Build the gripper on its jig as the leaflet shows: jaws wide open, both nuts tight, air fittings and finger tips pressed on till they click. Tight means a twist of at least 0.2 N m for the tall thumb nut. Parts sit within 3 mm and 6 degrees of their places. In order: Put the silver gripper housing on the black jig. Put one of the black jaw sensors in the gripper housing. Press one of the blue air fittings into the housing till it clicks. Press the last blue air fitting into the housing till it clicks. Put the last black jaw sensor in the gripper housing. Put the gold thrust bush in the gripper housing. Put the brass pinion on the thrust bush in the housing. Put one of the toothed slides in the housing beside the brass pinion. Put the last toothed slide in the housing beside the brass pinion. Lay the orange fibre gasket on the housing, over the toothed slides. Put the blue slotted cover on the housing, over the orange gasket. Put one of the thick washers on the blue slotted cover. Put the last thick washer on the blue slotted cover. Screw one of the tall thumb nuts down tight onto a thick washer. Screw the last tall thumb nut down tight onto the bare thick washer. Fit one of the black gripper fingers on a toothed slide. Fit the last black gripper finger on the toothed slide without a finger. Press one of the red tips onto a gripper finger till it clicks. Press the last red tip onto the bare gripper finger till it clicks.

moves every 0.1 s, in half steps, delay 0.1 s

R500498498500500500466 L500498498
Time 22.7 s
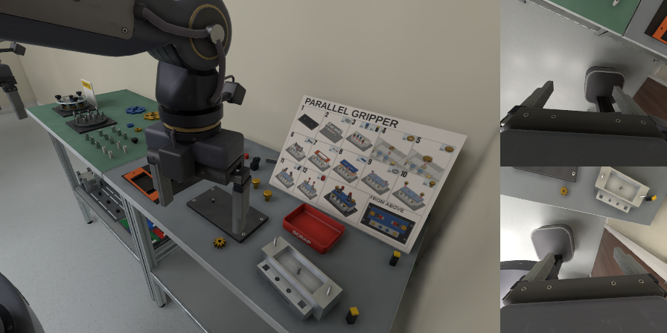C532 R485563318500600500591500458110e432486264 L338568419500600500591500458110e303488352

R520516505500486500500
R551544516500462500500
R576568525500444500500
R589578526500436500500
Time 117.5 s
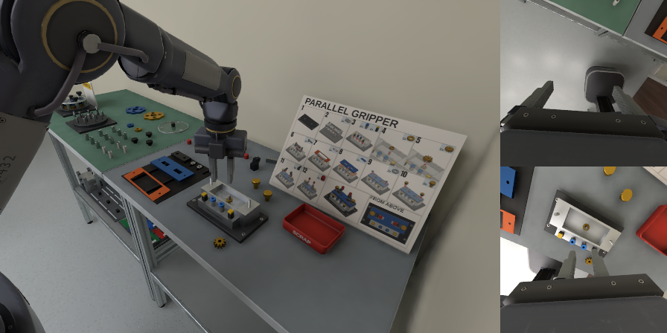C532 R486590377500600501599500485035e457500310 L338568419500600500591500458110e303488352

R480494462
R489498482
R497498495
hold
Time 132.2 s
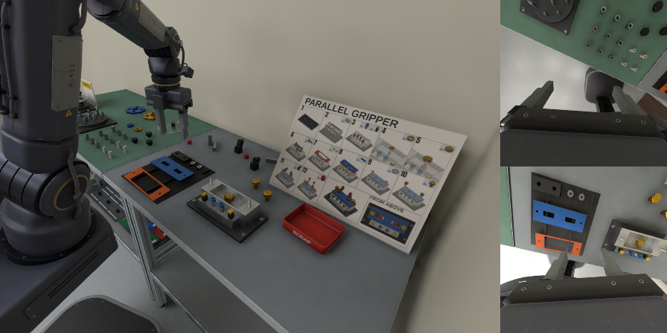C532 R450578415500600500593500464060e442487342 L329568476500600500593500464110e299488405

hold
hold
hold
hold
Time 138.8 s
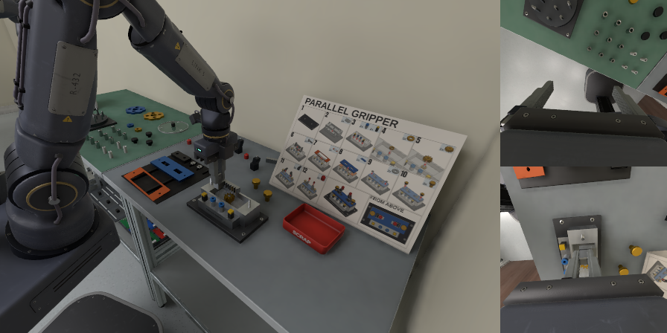C532 R482602394500600500565500576013e451491345 L329568477500600500593500464110e298488409

R498508499
R500508498
R500508498
R500512498
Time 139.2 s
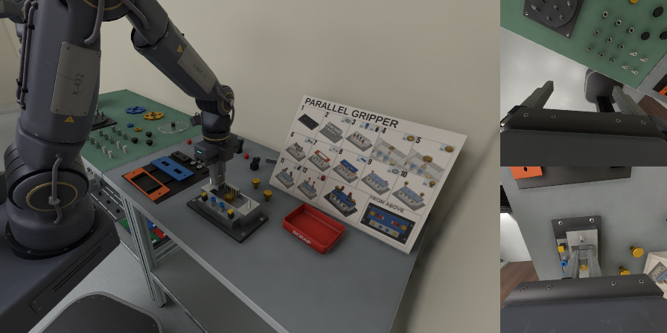C532 R482604394500600500565500576013e452491346 L329568477500600500593500464110e298488409

R500498498500500500500
hold
hold
hold
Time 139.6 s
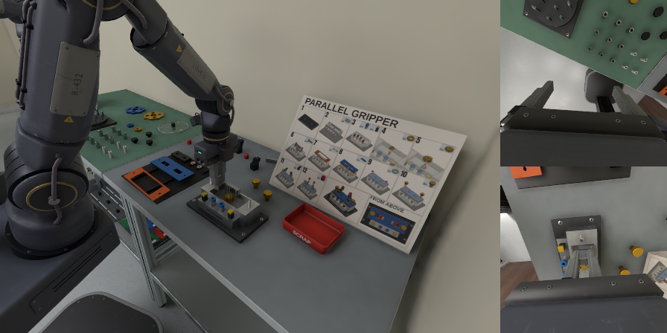C532 R482604394500600500565500576013e452491346 L329568478500600500593500464110e298488409

hold
hold
R498490499
R495484497499500502500
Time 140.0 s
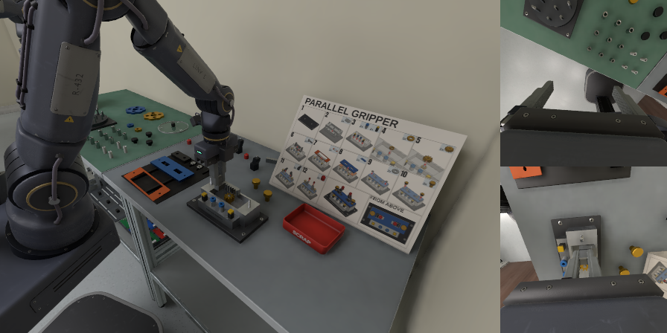C532 R482603394500600500565500576013e452491346 L329568477500600500593500464110e298488409

hold
hold
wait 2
R500500498502498500500
R501502498
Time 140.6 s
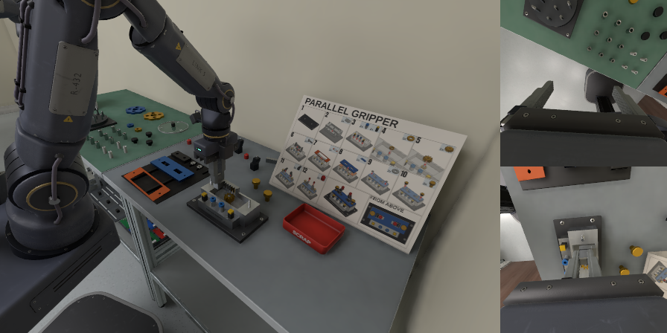C532 R482602394499600500565501576013e451491345 L329568477500600500593500464110e298488409

R501506498
R500508500
R498508500
R498508499
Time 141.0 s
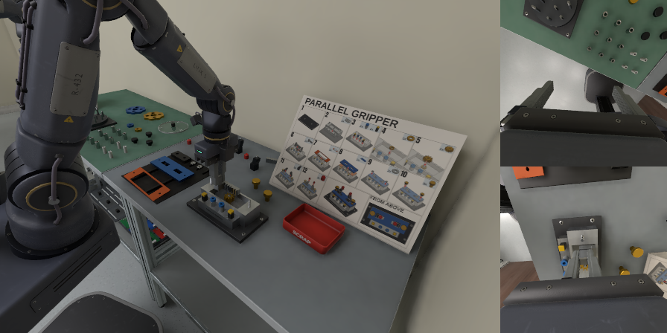C532 R482603394499600501565500576013e452491346 L329568477500600500593500464110e298488409

R498512499
R500498498500500500500
hold
hold
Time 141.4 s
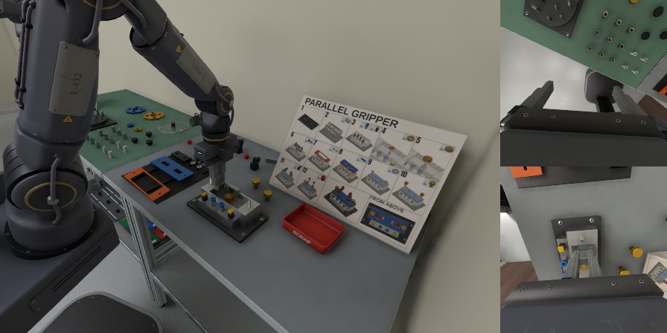C532 R482604394500600501565499576013e452491346 L329568477500600500593500464110e298488409

hold
hold
hold
R495490497500500502500
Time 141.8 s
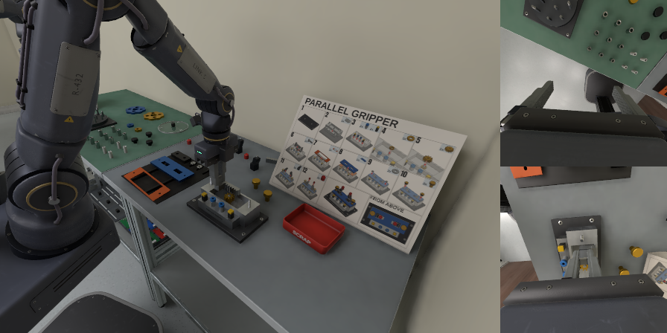C532 R482604394500600501565500576013e452491346 L329568477500600500593500464110e298488409

R495484497500502502500
R498486499
hold
hold
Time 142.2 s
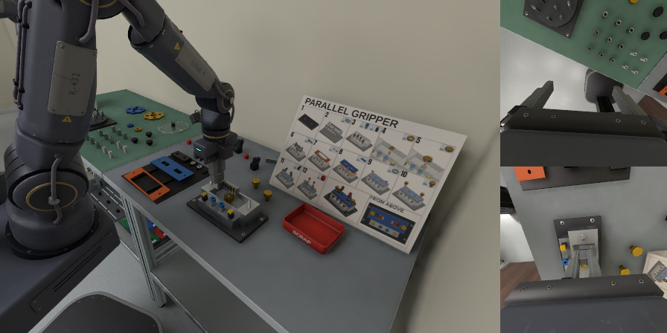C532 R482602394499600501565500576013e451490345 L329568477500600500593500464110e298488409

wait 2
R500500498
R500504500
R500506500
R500508498
R498508499
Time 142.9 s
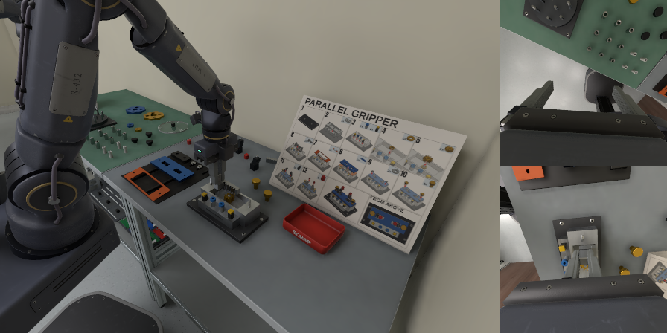C532 R482603394499600501565500576013e451491346 L329568477500600500593500464110e298488409

R498508499
R498508499
R500508498
R500508498
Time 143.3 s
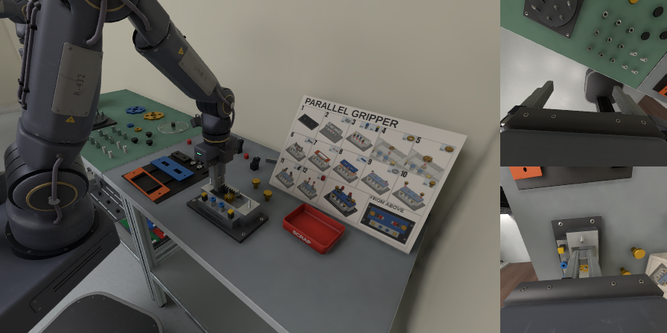C532 R482605394499600501565500576013e452491346 L329568477500600500593500464110e298488409

R498508499
R498508499
R500508498
R500504498
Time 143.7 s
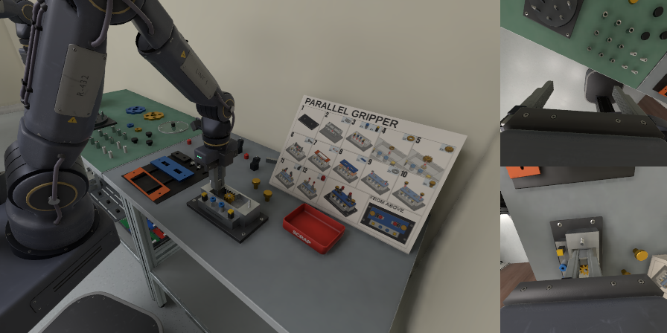C532 R482607394499600501565500576013e454492348 L329568477500600500593500464110e298488409

hold
hold
R498500499500498502510
R498500499500500502507
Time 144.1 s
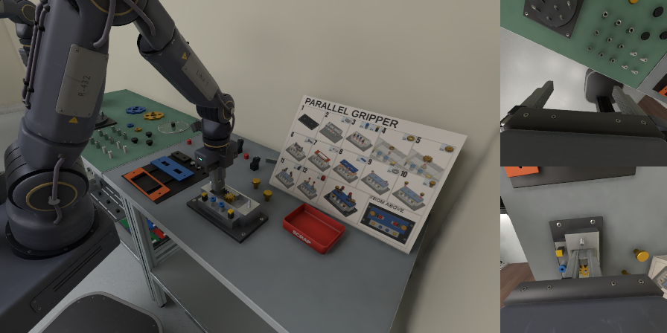C532 R482608394499600501565500576013e454492348 L329568477500600500593500464110e298488409

hold
hold
hold
R500498498
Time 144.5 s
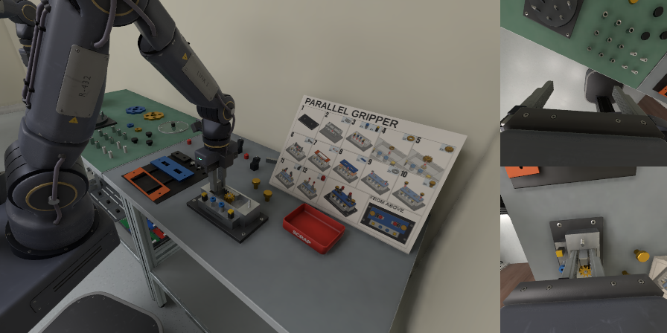C532 R482608394498600501565500576020e454493348 L329568477500600500593500464110e298488409

R500474498500498498500
R502434500499498496500
R516414517494494493500
R539428542488488486500
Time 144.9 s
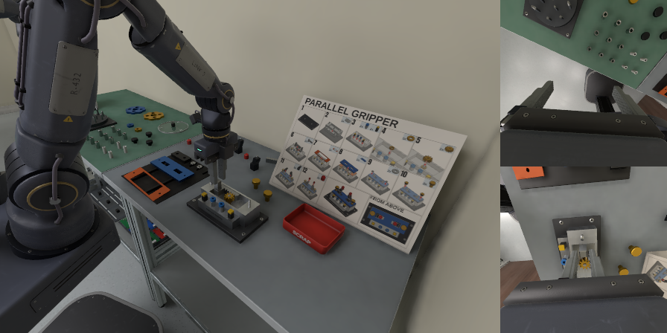C532 R483599395500600500565500576020e451491345 L329568477500600500593500464110e298488409

R562458567485486481506
R574488583485484479500
R579510588485484479500
R579522588487484479500
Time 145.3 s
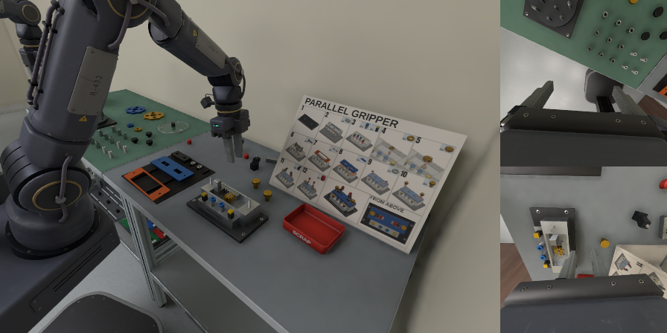C532 R496593409514599490556500583026e455493353 L329568478500600500593500464110e298488409

R579526586488484476500
R577526586488484476500
R577526588490484476500
R577524588490484476500
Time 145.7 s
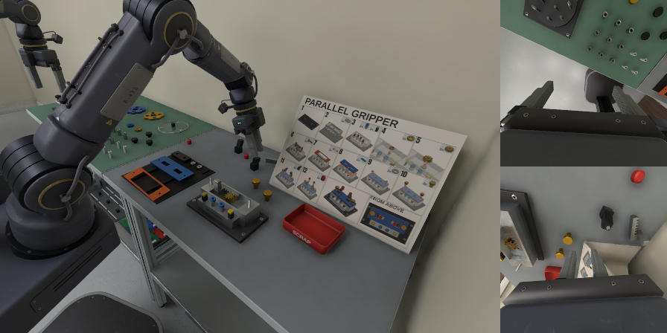C532 R512598428530594483546501589026e464504373 L329568477500600500593500464110e298488409

R580526590489484474500
R579526588491484473500
R571522579492484477500
R562518569495486481500
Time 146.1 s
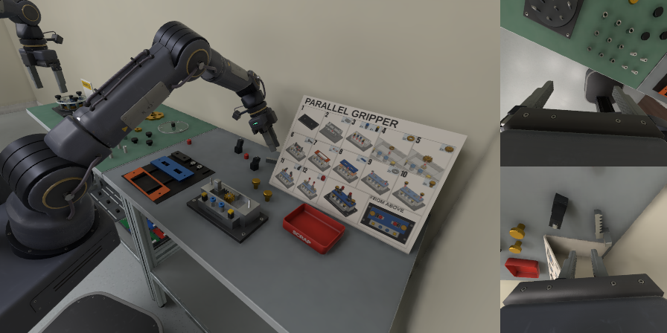C532 R529603447548586481536501593026e467520392 L329568478500600500593500464110e298488408

R542512547496490484500
R519506520
hold
R500498498
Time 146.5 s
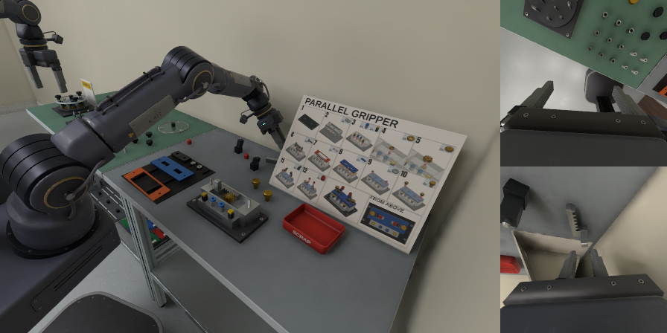C532 R536606455555581481531501595026e466533401 L329568478500600500593500464110e298488408

hold
R500514500
R500538502
R500550502
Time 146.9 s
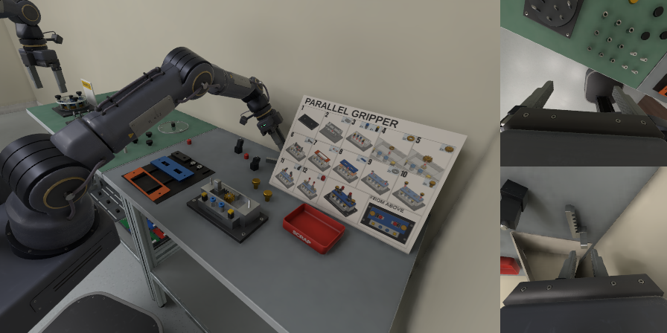C532 R536608455555581482531500595026e466533401 L329568477500600500593500464110e298488408

R500542500
R500524498
hold
hold
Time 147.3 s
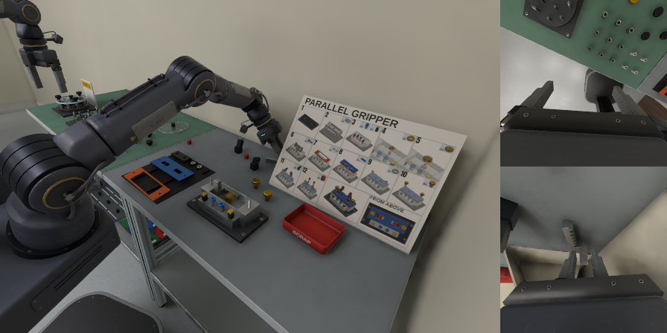C532 R536616456555581482531500595026e467538403 L329568477500600500593500464110e298488408

R498498499502500500474
hold
R500498498500500500500
hold
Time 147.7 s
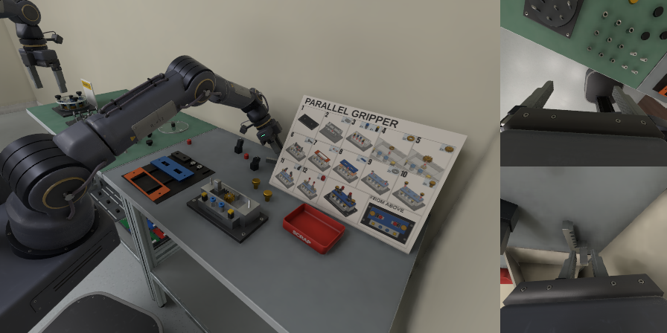C532 R536616456556581482531500595026e467538403 L329568477500600500593500464110e298488408

hold
hold
hold
hold
R494460491500502500500
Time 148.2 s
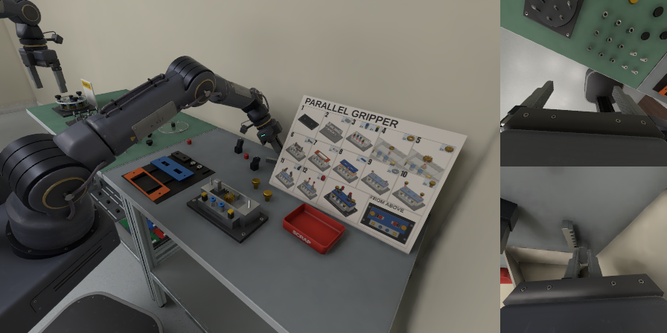C532 R536616456555581482531500595013e467538403 L329568477500600500593500464110e298488408

R487424481500506500500
R470410454500510500500
R450422424500514500500e488404441
R439444404500516500500
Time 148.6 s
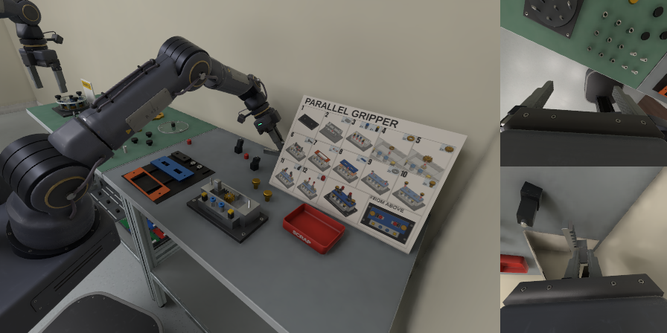C532 R532602449555581479536500593013e465527399 L329568478500600500593500464110e298488408

R436464398500516502500
R435478392499516502500
R434484391499516502500
R433486387500516502500
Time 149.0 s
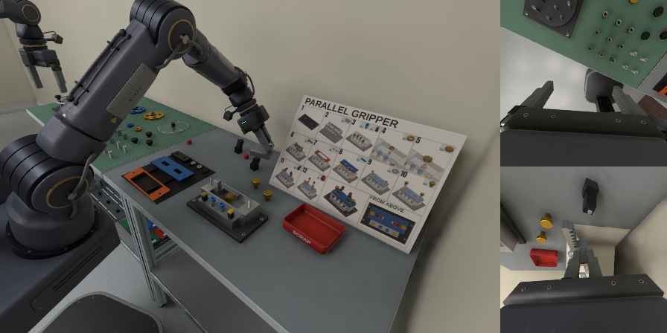C532 R519595428552582474546500589013e461508384 L329568477500600500593500464110e298488408

R436486382500516502500
R441484376499518502500
R449486375498518500500
R454494371500516500500
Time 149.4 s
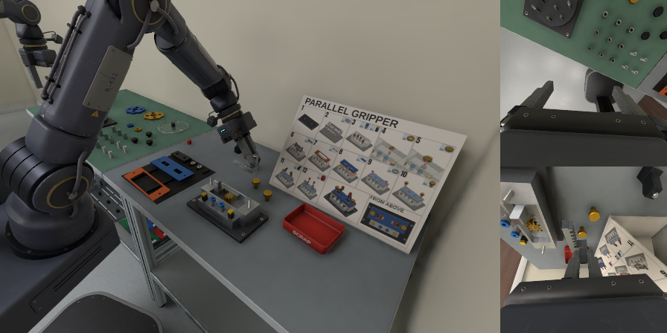C532 R506592403547582468556500583013e455496368 L329568477500600500593500464110e298488409

R462508378500516502500
R473534406499514502500
R485552446499510502500
R493540479500506500500
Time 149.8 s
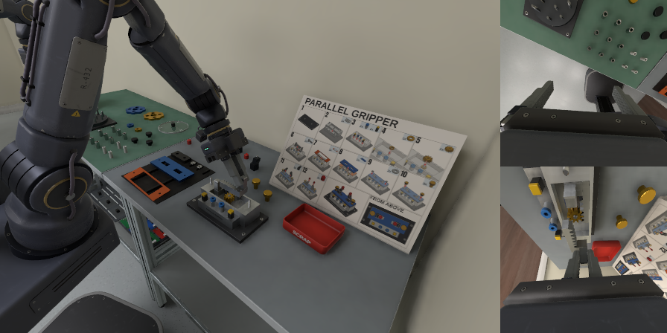C532 R499597381544582464564500577013e450491354 L329568477500600500593500464110e298488409

R496514493
hold
hold
hold
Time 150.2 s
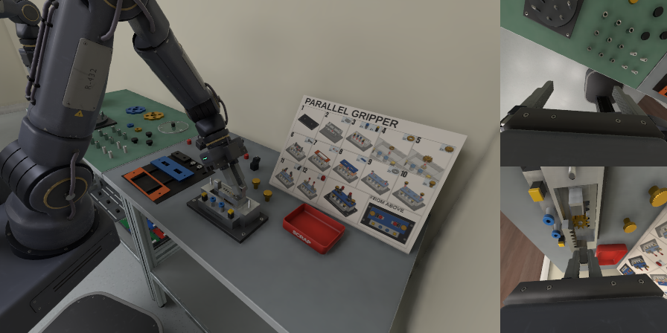C532 R499600380543582463565500576013e452492356 L329568477500600500593500464110e298488409

R500502498498500499500
R500506498
R498508499498500499500
R498508499
